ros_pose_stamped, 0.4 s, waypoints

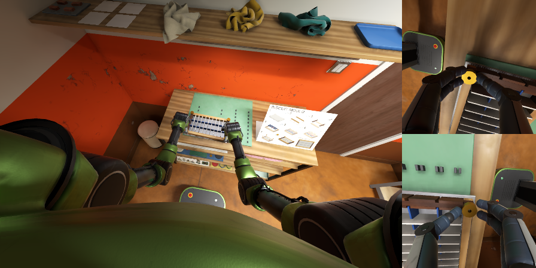R 558 -93 886, -8 -1 -100, -99 -14 8, 27, tips 0 -22 145, 12 22 146, -12 21 147. L 572 215 885, -10 0 -100, 99 10 -10, 17, tips 0 20 146, 12 -13 147, -12 -16 146. Base. Camera 98 11 1789, 45 8 -89, 18 -98 0
right_pose: {position: {x: 0.5577, y: -0.0928, z: 0.8862}, orientation: {x: 0.756, y: -0.653, z: -0.026, w: 0.031}}
right_gripper: {position: 0.0266}
right_thumb: {thumb_x: 0.0000, thumb_y: -0.0221, thumb_z: 0.1454}
right_index: {index_x: 0.0115, index_y: 0.0219, index_z: 0.1465}
right_middle: {middle_x: -0.0115, middle_y: 0.0215, middle_z: 0.1466}
left_pose: {position: {x: 0.5720, y: 0.2148, z: 0.8845}, orientation: {x: -0.669, y: -0.742, z: 0.033, w: 0.035}}
left_gripper: {position: 0.0174}
left_thumb: {thumb_x: 0.0000, thumb_y: 0.0201, thumb_z: 0.1459}
left_index: {index_x: 0.0115, index_y: -0.0129, index_z: 0.1466}
left_middle: {middle_x: -0.0115, middle_y: -0.0159, middle_z: 0.1465}
base: {forward: 0.0000, left: 0.0000, turn_left: 0.000}

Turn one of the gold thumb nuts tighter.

right_pose: {position: {x: 0.5568, y: -0.0933, z: 0.8865}, orientation: {x: 0.481, y: -0.876, z: -0.039, w: 0.022}}
right_gripper: {position: 0.0191}
right_thumb: {thumb_x: 0.0000, thumb_y: -0.0221, thumb_z: 0.1455}
right_index: {index_x: 0.0115, index_y: 0.0143, index_z: 0.1464}
right_middle: {middle_x: -0.0115, middle_y: 0.0136, middle_z: 0.1466}
left_pose: {position: {x: 0.5724, y: 0.2163, z: 0.8913}, orientation: {x: -0.367, y: -0.929, z: 0.043, w: 0.016}}
left_gripper: {position: 0.0270}
left_thumb: {thumb_x: 0.0000, thumb_y: 0.0255, thumb_z: 0.1460}
left_index: {index_x: 0.0115, index_y: -0.0190, index_z: 0.1466}
left_middle: {middle_x: -0.0115, middle_y: -0.0214, middle_z: 0.1467}
base: {forward: 0.0000, left: 0.0001, turn_left: 0.000}
